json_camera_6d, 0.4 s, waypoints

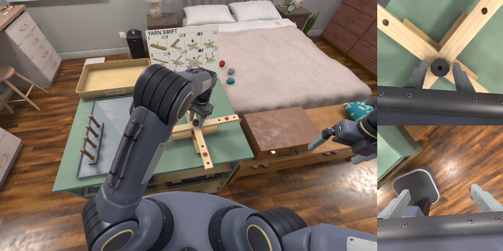R 443 84 478, 0 57 82, 93 31 -22, 110. L 35 -19 735, -12 67 73, -73 -55 39, 46. Base. Camera 693, 0 -58 -82
{"right": {"position": [0.443, 0.084, 0.478], "rotation": [0.375, -0.760, 0.531, 0.927, 0.306, -0.216], "gripper": 0.110}, "left": {"position": [0.035, -0.019, 0.735], "rotation": [-0.669, 0.490, -0.559, -0.734, -0.555, 0.392], "gripper": 0.046}, "base": [0.000, 0.000, 0.000]}

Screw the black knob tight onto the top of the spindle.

{"right": {"position": [0.442, 0.084, 0.478], "rotation": [0.359, -0.765, 0.535, 0.933, 0.293, -0.208], "gripper": 0.110}, "left": {"position": [0.033, -0.018, 0.736], "rotation": [-0.837, 0.440, -0.324, -0.546, -0.684, 0.483], "gripper": 0.046}, "base": [0.000, 0.000, 0.000]}
